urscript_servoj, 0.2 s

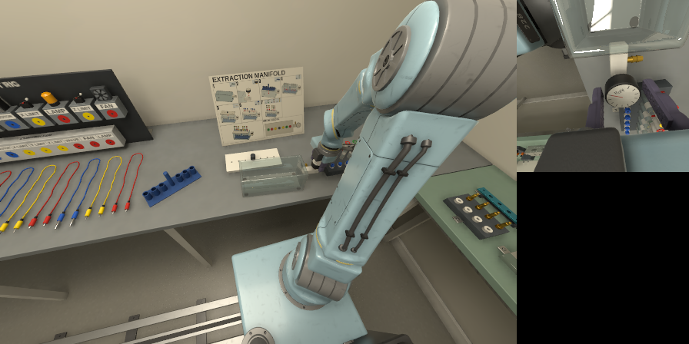R joints 36 10 8 133 -14 44 -126, 354 -160 106, 0 0 -100, 100 -1 0, 52. Torso joints 488. Base. Head -15 52. Camera 13 165 608, 60 -16 -79, -26 -97 0
servoj([0.6257, 0.1736, 0.1442, 2.3156, -0.2470, 0.7620, -2.2061])
rq_move(72)
set_torso([0.488])
set_base([0.000, 0.000, 0.0000])
set_head([-0.2620, 0.9058])

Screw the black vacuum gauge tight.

servoj([0.6612, 0.1852, 0.1743, 2.2995, -0.2467, 0.7702, -2.4079])
rq_move(122)
set_base([0.000, 0.000, -0.0002])
